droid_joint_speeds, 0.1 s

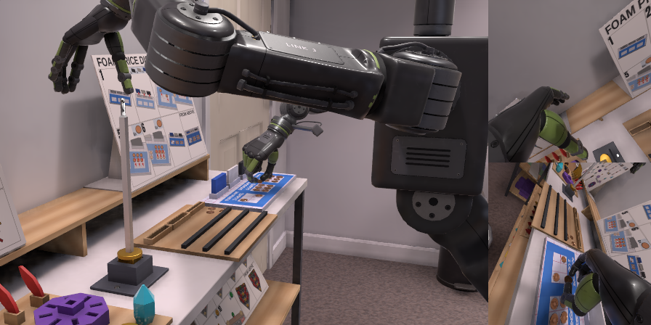R joints 44 80 -60 117 89 -40 -38, 415 -285 44, 21 -5 -98, 44 89 5, 5, tips 18 32 107, 18 60 108, 7 44 64, -10 42 58, -22 41 52. L joints 101 40 -71 91 71 -92 47, 563 190 324, 0 0 -100, -100 0 0, 96, tips 15 12 123, 21 -106 124, 4 -106 125, -13 -107 122, -28 -104 102. Torso joints 356. Base. Camera 45 958 395, 30 -93 -22, -95 -31 1

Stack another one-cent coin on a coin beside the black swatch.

[-0.07, 0.22, 0.10, -0.59, 0.79, -0.15, -0.52, 0.96, 0.000, 0.000, 0.000, 0.000, 0.000, 0.000, 0.000, 0.000, 0.011, 0.000, 0.000, 0.000, 0.000, 0.000, 0.000, 0.00, 0.00, 0.00, 0.00, 0.00, 0.00, 0.00, 0.00, 0.000, 0.000, 0.000, 0.000, 0.000, 0.000, 0.000, 0.000, 0.000, 0.000, 0.000, 0.000, 0.000, 0.000, 0.000, 0.000, 0.000, 0.000, 0.00]
